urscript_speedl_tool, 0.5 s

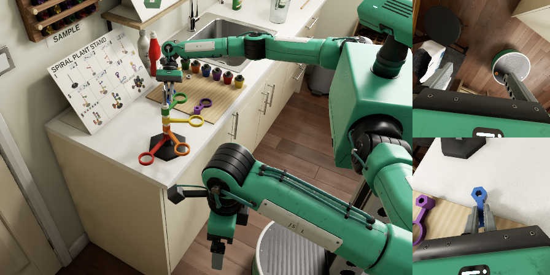R -143 937 1236, -4 72 -69, -100 0 6, 11. L 48 645 384, 0 100 0, 18 0 98, 110. Base. Camera 979, 2 69 73, 100 -3 0

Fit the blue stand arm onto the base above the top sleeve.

speedl(in_tool([0.023, -0.067, -0.092, -0.17, -1.30, 0.37]), a=5) # right
rq_move(255) # right
speedl(in_tool([0.000, 0.001, -0.001, 0.00, 0.00, 0.00]), a=5) # left
rq_move(0) # left
set_base([0.000, 0.000, 0.002])
